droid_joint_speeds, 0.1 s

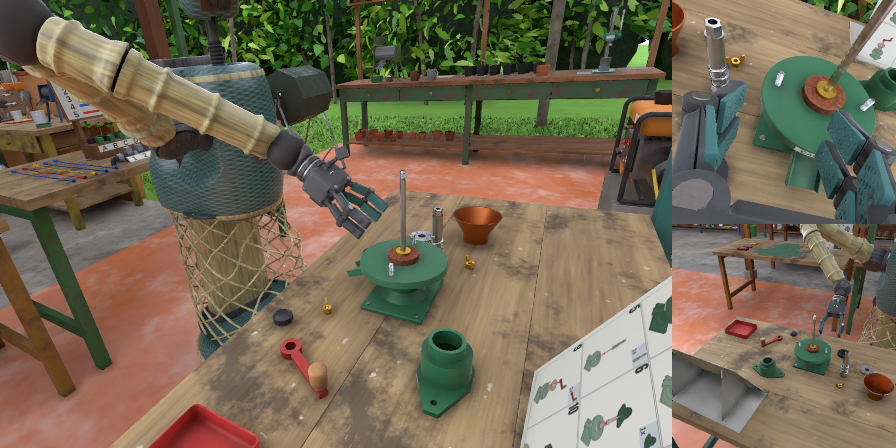R joints 135 43 35 128 -148 -42 -75, 760 -166 135, 80 18 -57, 22 -98 0, 73. Torso joints 503. Base. Camera 1207 -730 453, -63 66 -41, 74 66 -8

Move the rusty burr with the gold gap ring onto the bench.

[0.08, -0.02, -0.15, -0.36, 0.15, 0.39, -0.21, 0.35, 0.000, 0.000, 0.000, 0.00]
